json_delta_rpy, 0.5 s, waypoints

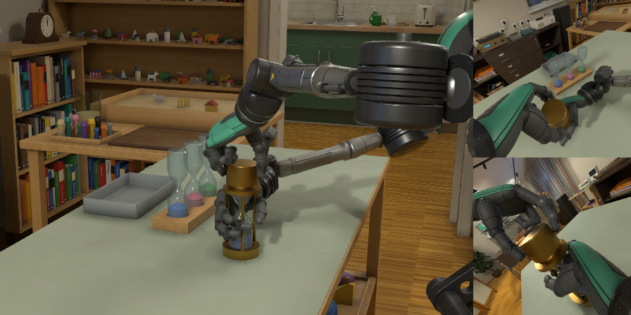R 486 -99 78, -30 93 -22, 95 32 5, 23, tips 15 30 122, 20 87 126, 3 49 125, -13 67 121, -28 69 109. L 499 -132 161, -21 -30 -93, -85 53 1, 59, tips 15 -10 124, 24 -84 125, 6 -83 125, -10 -40 62, -22 -40 55. Base. Camera 522 1044 477, -1 -97 -24, -100 1 1

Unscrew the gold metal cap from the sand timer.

{"right": {"position": {"x": -2.0, "y": 0.0, "z": 0.0}, "rotation": {"roll": 0.0, "pitch": 0.3, "yaw": 4.3}, "grip": 0.08, "thumb": {"thumb_x": -0.4, "thumb_y": 4.7, "thumb_z": -0.7}, "index": {"index_x": 0.1, "index_y": 0.1, "index_z": 0.1}, "middle": {"middle_x": 1.3, "middle_y": -6.8, "middle_z": -2.9}, "ring": {"ring_x": 0.0, "ring_y": 0.1, "ring_z": 0.0}, "little": {"little_x": 0.2, "little_y": -0.1, "little_z": 0.0}}, "left": {"position": {"x": 4.0, "y": -2.0, "z": 0.0}, "rotation": {"roll": -0.2, "pitch": 0.6, "yaw": -45.1}, "thumb": {"thumb_x": 0.0, "thumb_y": -0.6, "thumb_z": 0.0}, "index": {"index_x": 0.0, "index_y": -0.4, "index_z": 0.0}, "middle": {"middle_x": 0.8, "middle_y": 0.0, "middle_z": 0.0}, "ring": {"ring_x": 0.0, "ring_y": 0.1, "ring_z": 3.2}, "little": {"little_x": 0.2, "little_y": 0.9, "little_z": 3.5}}, "base": {"forward": 0.0, "left": 0.1, "turn_left": 0.0}}
